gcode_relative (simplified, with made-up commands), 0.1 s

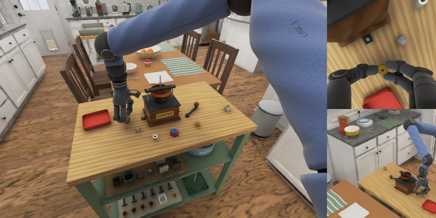R 709 152 31, -1 -1 -100, -97 22 1, 11, tips 0 -18 158, 15 16 160, -15 14 159. Base. Head -3 38. Camera 143 -5 526, 79 -3 -62, -4 -100 0

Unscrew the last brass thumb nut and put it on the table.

G91 G1 X0.1 Y0.0 Z-7.7 A0.0 B0.2 C-0.7 S0.3
